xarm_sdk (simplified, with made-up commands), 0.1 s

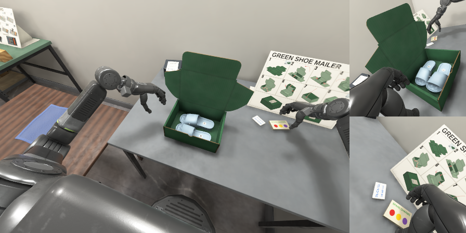R 639 -336 80, 2 1 -100, 93 37 2, 71, tips 15 4 125, 21 89 126, 4 90 126, -13 90 122, -27 90 109. L 431 251 168, -3 -28 -96, -83 54 -13, 57, tips 15 -11 124, 21 -83 125, 4 -83 125, -13 -83 122, -28 -85 109. Base. Head 20 51. Camera 74 27 625, 57 22 -79, 35 -94 -1
right.set_servo_cartesian([639.2, -335.7, 80.4, 178.7, -0.4, 111.5])
right.set_gripper_position(625)
right.move_thumb(15.0, 3.9, 124.6)
right.move_index(20.9, 89.3, 125.6)
right.move_middle(4.0, 89.7, 125.5)
right.move_ring(-12.7, 90.0, 121.8)
right.move_little(-27.3, 89.9, 108.9)
left.set_servo_cartesian([431.1, 250.5, 168.2, -172.0, -14.7, -125.4])
left.set_gripper_position(502)
left.move_thumb(15.3, -11.3, 124.3)
left.move_index(20.5, -83.1, 125.2)
left.move_middle(3.8, -82.8, 125.2)
left.move_ring(-12.9, -83.1, 122.0)
left.move_little(-27.8, -85.2, 109.0)
base.move(0.0, 0.0, 0.0)
head.move(20.5, 50.9)

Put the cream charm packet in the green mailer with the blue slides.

right.set_servo_cartesian([652.9, -339.5, 75.9, 178.6, 0.2, 110.0])
right.set_gripper_position(632)
right.move_thumb(14.9, 3.7, 125.0)
right.move_index(20.8, 89.5, 125.6)
right.move_middle(4.0, 89.8, 125.5)
right.move_ring(-12.7, 90.2, 121.8)
right.move_little(-27.6, 91.8, 108.1)
left.set_servo_cartesian([431.5, 250.7, 167.8, -171.9, -14.7, -125.4])
left.set_gripper_position(505)
left.move_thumb(14.9, -12.1, 123.8)
left.move_index(20.5, -83.0, 125.2)
left.move_middle(3.8, -82.6, 125.1)
left.move_ring(-12.9, -83.8, 121.2)
left.move_little(-27.8, -86.1, 109.5)
head.move(20.6, 50.8)
